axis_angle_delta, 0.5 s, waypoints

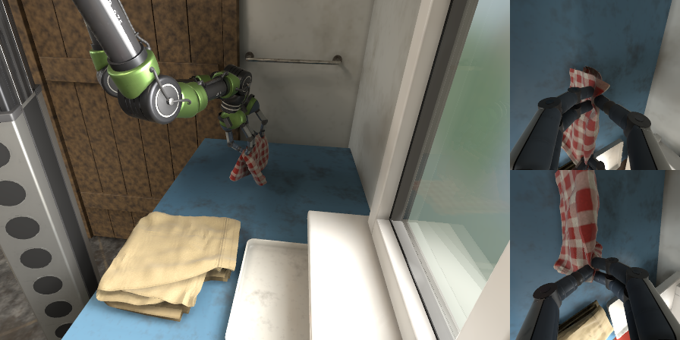R 484 77 154, 34 -27 -90, 71 -55 44, 0, tips 0 -11 143, 12 4 144, -12 3 145. L 577 197 154, 34 -27 -90, 71 -56 44, 0, tips 0 6 145, 12 -9 146, -12 -9 146. Base. Camera 173 -811 597, 32 82 -48, 94 -35 2

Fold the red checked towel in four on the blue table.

right position: 1.7 -3.6 0.5; rotation: -0.06 0.26 0.96 0.5; thumb: 0.0 1.1 -0.5; index: 0.0 -0.8 -0.4; middle: 0.0 -0.9 -0.4
left position: 1.6 -3.4 0.6; rotation: -0.12 0.18 0.98 0.5; thumb: 0.0 -1.5 -0.8; index: 0.0 1.2 -0.5; middle: 0.0 1.3 -0.5
base: 0.0 0.0 0.0
